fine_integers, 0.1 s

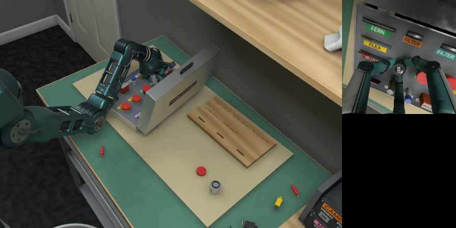R 673 -9 938, 21 -8 -97, -92 31 -23, 23, tips 0 -18 152, 18 10 152, -18 10 152. Base. Camera -150 -642 1900, 55 37 -75, 58 -82 1
67335,-929,93824,-17516,24330,-2828,2274,0,-1767,15178,1762,1017,15158,-1818,1050,15172,0,0,0

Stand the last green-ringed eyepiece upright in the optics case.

67331,-924,93051,-17504,24327,-2828,788,0,-672,14663,161,317,14359,-218,250,14372,1,0,-1
